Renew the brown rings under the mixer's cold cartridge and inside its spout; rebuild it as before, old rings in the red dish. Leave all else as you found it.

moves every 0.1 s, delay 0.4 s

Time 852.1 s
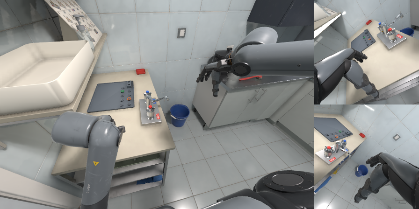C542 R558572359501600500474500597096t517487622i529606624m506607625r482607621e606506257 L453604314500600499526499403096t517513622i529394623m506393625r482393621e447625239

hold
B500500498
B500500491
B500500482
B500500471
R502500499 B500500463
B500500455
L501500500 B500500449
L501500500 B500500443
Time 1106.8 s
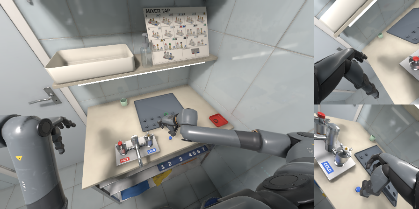C542 R518648350500600500438500578022t517520608i526573609m506544575r487540567e610582285 L408603312500600499526499403096t517513622i529394623m506393625r482393621e430624239

hold
hold
hold
R500500500
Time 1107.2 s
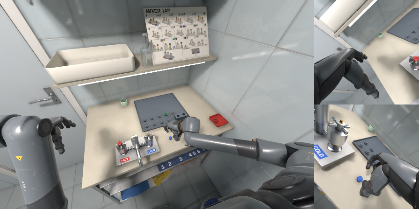C542 R525663352500600499442500582022t517520608i526573609m506544575r487540567e609588282 L408603312500600499526499403096t517513622i529394623m506393625r482393621e430624238

Rt500503500i500498500
R498501500
R496503500t501505499i500496499m500500498r500500498
R497507500t500499500i500499500m500500501r500499500
R499511500t500503499i500497499m500500499r500500499
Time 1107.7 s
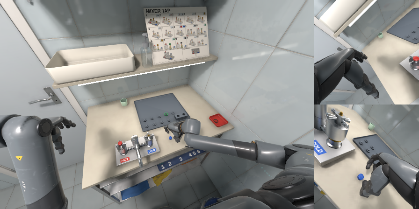C542 R525664352500600500443500582021t517520608i526572609m506544575r487540567e609588282 L408604312500600499526499403096t517513622i529394623m506393625r482393621e430624238

R500513500t500499500i500500501m500500501r500500501
R500512500t500501500i500498500
R500511500t500499501i500501501
R500508500
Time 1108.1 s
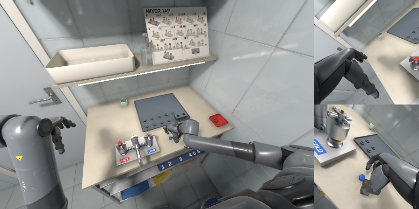C542 R524667352500600500442500582017t518523607i526569608m506544574r487540566e607590282 L408604312500600499526499403096t517513622i529394623m506393625r482393621e431624238

R500506500
R500504499
hold
hold
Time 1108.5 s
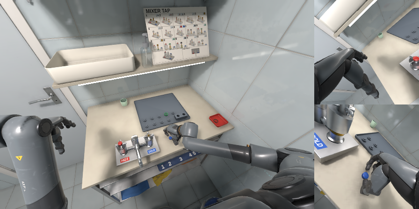C542 R524671352500600499442500582017t517523608i526569609m506544575r487540567e606593281 L408604312500600499526499403096t517513622i529394623m506393625r482393621e430624238

Rt500503500i500497500
Rt500505500i500495500
hold
R500502500i500495500
Ri500495500
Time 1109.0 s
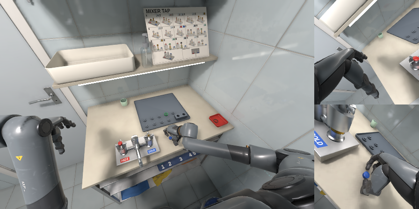C542 R524672352500600500442500582017t517523608i526569609m506544575r487540567e606593281 L408604312500600499526499403096t517513622i529394623m506393625r482393621e430624239

Rt500502500
Rt500498500i500500501
Rt500500499i500499499m500500499r500500499
Rt500502499i500498498m500500497r500500497
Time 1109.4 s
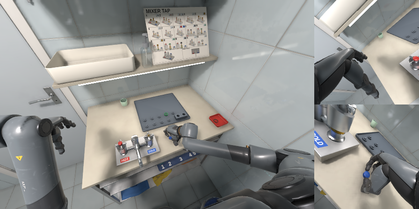C542 R524672352500600500442500582009t517528607i525563609m506544575r487540567e606593281 L408604312500600499526499403096t517513622i529394623m506393625r482393621e430624239

R501498500i500498499
R501494500i500497500m500500497r500500497
R500490500t501502500m500500497r500500497
R499488499t501503500i500496499m500500497r500500497
R496481498500501500500m500500497r500500497e504490504
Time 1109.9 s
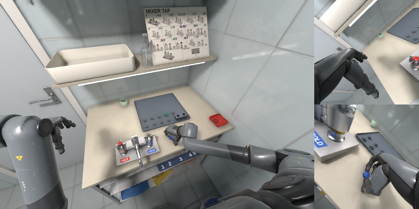C542 R524672352500600500442500582008t517528606i525561608m506544573r487540565e606593281 L408604312500600499526499403096t517513622i529394623m506393625r482393621e430624238

R493472497500502500500
R488463495500503500500m500500497r500501498
R484456494500505500500
R481451492500506499500
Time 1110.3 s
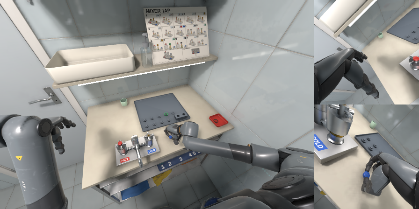C542 R524668352500600499443500582007t517529607i525561609m506544569r487540561e607590282 L408603312500600499526499403096t517513622i529394623m506393625r482393621e430624238

R479451491500506499500
R470461488500506500500
R462474486500506500500e475515521
R458489485500505499500
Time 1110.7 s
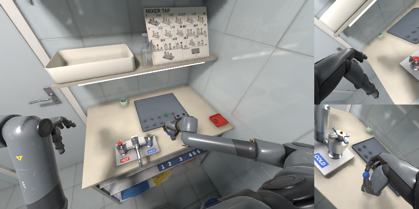C542 R518650350499600500448500585007t517529608i525561609m506544566r487541559e608587285 L408604312500600499526499403096t517513622i529394623m506393625r482393621e430624238

R459500485500505499500
R465507487
R474509490500501500500
R487506494
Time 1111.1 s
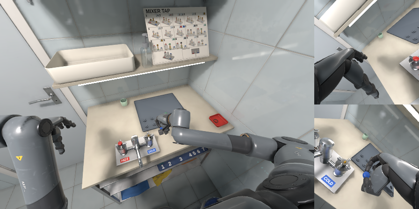C542 R504635345500600501456499590007t517529608i525561609m506544566r487541559e598592293 L408603312500600499526499403096t517513622i529394623m506393625r482393621e430624239

hold
hold
hold
R500500500
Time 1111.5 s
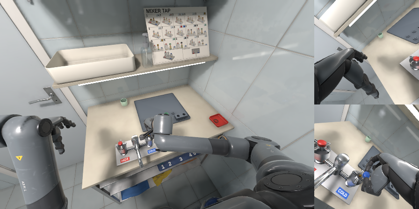C542 R491638339501600500460500591007t517529608i525561609m506544566r487541559e588599296 L408604312500600499526499403096t517513622i529394623m506393625r482393621e431624238

hold
R499501500t501507497i500493497r500501500
R500503501500501501500t501511496i499490495r500501499
R500505501i499489495m500501499
